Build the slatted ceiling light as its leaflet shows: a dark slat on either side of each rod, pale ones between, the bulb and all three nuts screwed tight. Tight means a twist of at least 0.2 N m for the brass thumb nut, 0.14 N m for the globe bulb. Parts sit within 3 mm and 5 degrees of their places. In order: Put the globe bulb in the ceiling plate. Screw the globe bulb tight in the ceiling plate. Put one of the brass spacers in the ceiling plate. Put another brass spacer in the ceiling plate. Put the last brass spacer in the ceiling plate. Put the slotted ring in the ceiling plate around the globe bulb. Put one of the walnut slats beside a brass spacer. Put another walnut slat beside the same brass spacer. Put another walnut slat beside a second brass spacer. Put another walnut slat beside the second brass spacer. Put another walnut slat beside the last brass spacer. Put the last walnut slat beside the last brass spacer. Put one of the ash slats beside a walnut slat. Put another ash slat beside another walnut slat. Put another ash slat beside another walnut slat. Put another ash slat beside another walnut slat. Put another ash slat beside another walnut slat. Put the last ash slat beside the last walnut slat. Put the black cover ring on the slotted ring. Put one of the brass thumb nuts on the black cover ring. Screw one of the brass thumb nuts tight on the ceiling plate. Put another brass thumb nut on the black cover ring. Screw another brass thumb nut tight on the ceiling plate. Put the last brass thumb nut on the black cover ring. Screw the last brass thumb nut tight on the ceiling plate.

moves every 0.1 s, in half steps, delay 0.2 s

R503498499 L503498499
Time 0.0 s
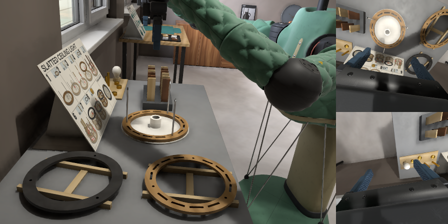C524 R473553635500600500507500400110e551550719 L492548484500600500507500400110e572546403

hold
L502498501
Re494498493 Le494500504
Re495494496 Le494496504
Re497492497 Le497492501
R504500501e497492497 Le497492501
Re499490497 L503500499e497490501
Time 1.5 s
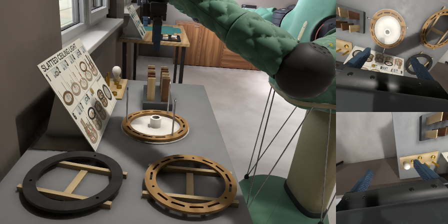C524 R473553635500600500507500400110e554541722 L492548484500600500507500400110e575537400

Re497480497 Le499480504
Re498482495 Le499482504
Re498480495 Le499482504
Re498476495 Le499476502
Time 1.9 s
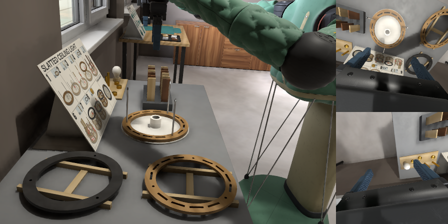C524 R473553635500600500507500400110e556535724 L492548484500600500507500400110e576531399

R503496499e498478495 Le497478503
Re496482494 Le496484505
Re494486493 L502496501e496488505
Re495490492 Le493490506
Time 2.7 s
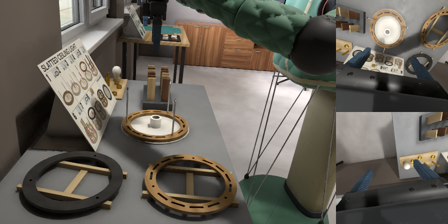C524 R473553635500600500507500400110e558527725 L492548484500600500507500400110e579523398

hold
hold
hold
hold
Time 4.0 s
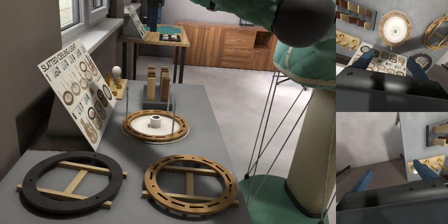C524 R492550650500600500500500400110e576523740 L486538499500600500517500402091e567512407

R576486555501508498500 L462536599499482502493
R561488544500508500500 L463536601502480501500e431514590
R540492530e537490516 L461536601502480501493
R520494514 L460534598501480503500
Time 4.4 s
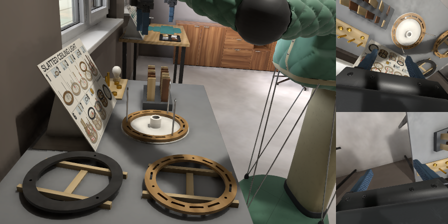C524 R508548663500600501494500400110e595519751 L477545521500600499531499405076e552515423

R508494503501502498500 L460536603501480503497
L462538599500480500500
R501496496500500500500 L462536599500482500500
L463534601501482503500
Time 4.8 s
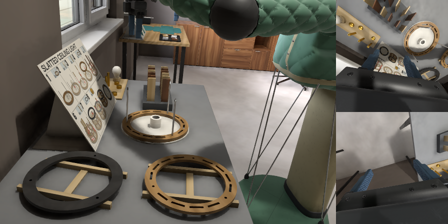C524 R513548668500600500491500400110e602517754 L469553543500600500545500411066e541517440

L464534600501480503500
L463534601501480503500e463518612
L462534599499480502500e465510619
L461534601499480502500e473514622
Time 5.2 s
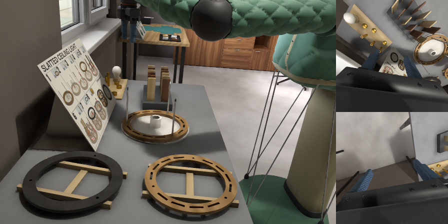C524 R513548668500600500491500400110e602517754 L460562564500600500557500418066e532521461

L462536599501482503500e476518625
L464536600502482501500e483520628
L463538595501480503500e485520635
L464544593501480503500e493520636
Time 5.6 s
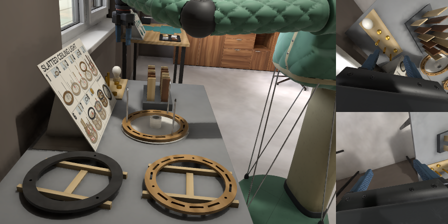C524 R513548668500600500491500400110e602517754 L451570586500600500568499427066e526523484

L466556588499482502500e503528637
L474572571499486502500e509534622
L481582551501490503500e510540602
R503496497 L489572524e509536569
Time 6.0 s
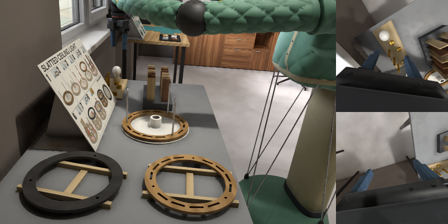C524 R513548667500600500491500400110e602517753 L443580606501600500578499437066e525527508

L497550508
L501526498
hold
hold
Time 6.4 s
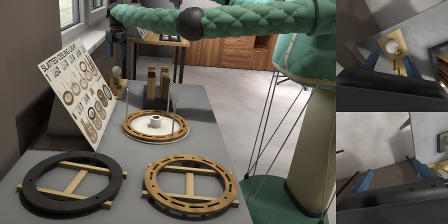C524 R513548667500600500491500400110e601517753 L441595614500600500580500441066e526533519

hold
hold
hold
R504494495 L503496497
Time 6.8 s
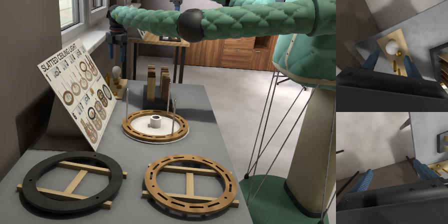C524 R513548668500600500491500400110e602517754 L440596614500600500580500440066e526534519

R504492495 L504494495
hold
L503494497
hold
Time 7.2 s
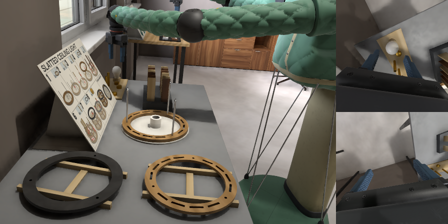C524 R513547667500600500491500400110e602517753 L441596613500600500580500441066e526534518

hold
L504516499
L504538499
L504554499
L503554499
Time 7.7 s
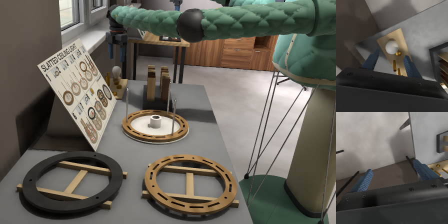C524 R513547667500600500491500400110e601517753 L441597613500600500580500441066e526534518

L503548499
R503496497 L503540497
L503520497
hold
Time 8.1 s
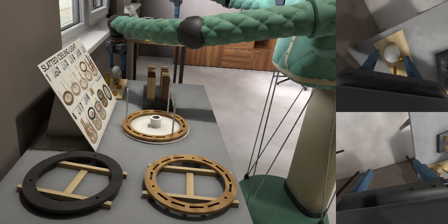C524 R513547667500600500491500400110e601517753 L441609614500600500580500441066e528541521

L503496499
L503496499500500500473
hold
hold
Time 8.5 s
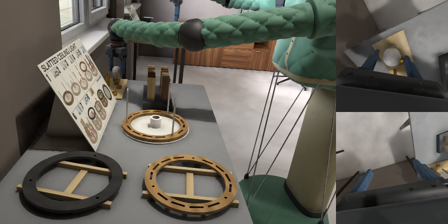C524 R513547667500600500491500400110e601517753 L441612613500600500580500441066e528542521

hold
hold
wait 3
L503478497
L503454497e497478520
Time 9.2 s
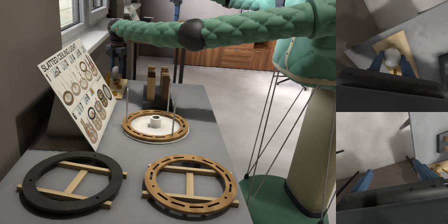C524 R513547667500600500491500400110e601517753 L441612614500600500580500441044e528542521

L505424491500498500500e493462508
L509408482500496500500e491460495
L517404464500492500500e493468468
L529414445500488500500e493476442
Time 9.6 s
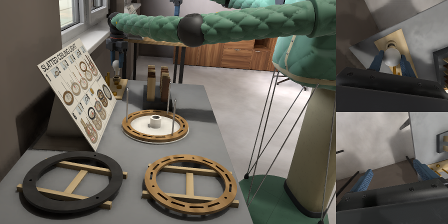C524 R513547667500600500491500400110e601517753 L441602613500600500581500441044e527538519

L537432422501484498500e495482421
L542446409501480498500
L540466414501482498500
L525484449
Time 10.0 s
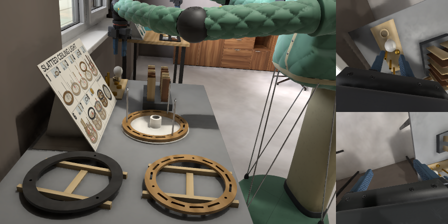C524 R513547667500600500491500400110e601517753 L447586600499600500586501449039e525531502

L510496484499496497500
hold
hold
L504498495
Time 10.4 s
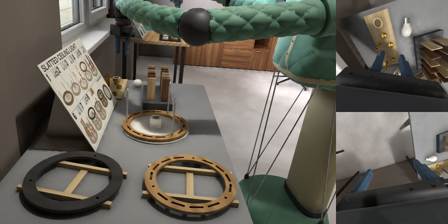C524 R513547667500600500491500400110e602517754 L451583592500600500589500455039e526531489

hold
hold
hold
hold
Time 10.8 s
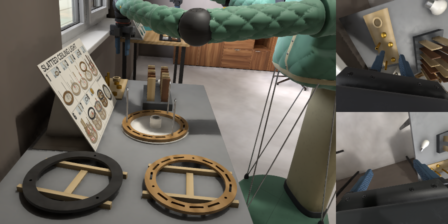C524 R513547667500600500491500400110e601517753 L451583591500600500589500455039e526531489

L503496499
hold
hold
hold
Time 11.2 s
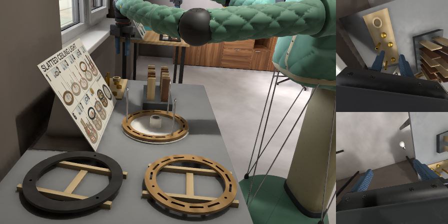C524 R513547667500600500491500400110e602517753 L451583592500600499589499455039e526531489

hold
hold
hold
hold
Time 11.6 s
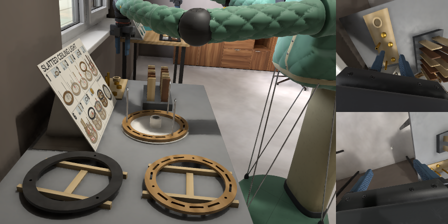C524 R513547667500600500491500400110e602517753 L451583591500600500589500455039e526531489

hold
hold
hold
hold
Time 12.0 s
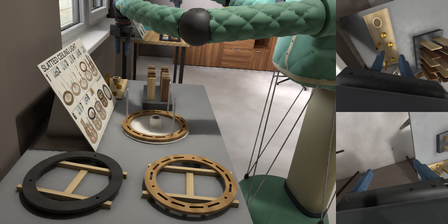C524 R513547667500600500491500400110e602517753 L451583591500600500589500455039e526531489

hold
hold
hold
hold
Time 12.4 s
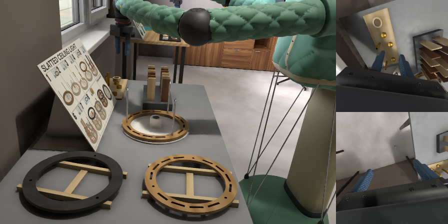C524 R513547667500600500491500400110e602517753 L451583591500600500589500455039e526531489

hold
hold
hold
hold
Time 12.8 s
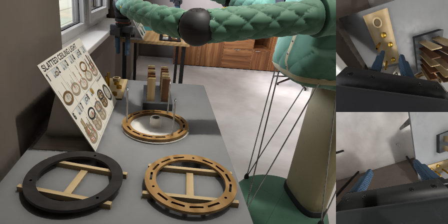C524 R513547667500600500491500400110e602517753 L451583591500600500589500455039e526531489

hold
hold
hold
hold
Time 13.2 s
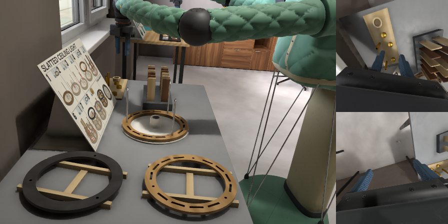C524 R513547667500600500491500400110e602517753 L451583591500600500589500455039e526531489

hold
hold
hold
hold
